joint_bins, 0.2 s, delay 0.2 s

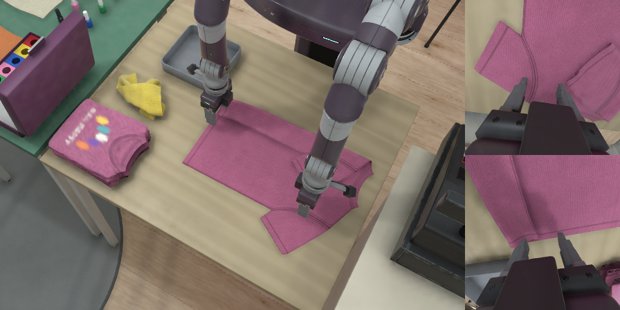R joints -5 34 66 82 1 -2 -87, 326 -166 46, 0 0 -100, 100 1 0, 60. L joints 1 62 24 84 0 10 -90, 446 197 41, 0 0 -100, -100 -2 0, 60. Torso joints 849. Base. Camera 1016 298 1300, -41 -25 -88, -51 86 0

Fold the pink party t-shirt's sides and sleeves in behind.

129 135 117 116 126 144 129 119 128 136 119 112 128 145 128 119 128 128 128 128
